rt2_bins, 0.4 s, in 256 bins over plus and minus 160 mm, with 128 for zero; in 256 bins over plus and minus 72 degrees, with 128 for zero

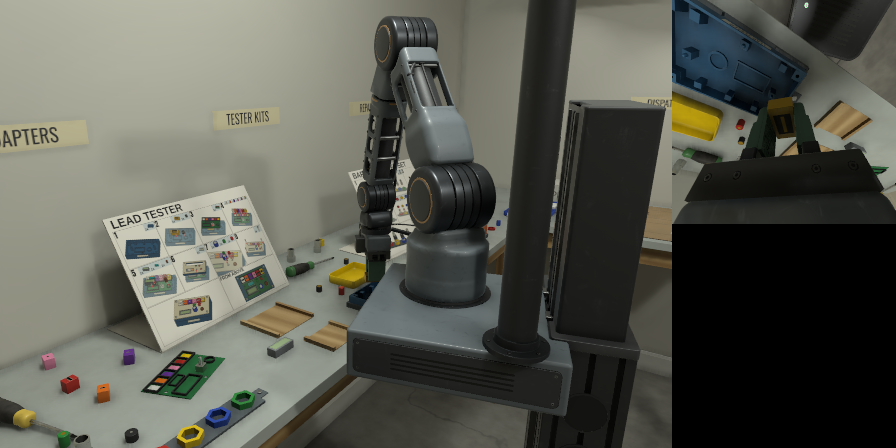R 248 -237 100, -1 0 -100, -42 91 1, 25. Base. Camera -32 832 540, 32 -91 -28, -94 -33 -1

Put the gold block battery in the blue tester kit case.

0 128 128 128 128 128 128 255 83 127 132
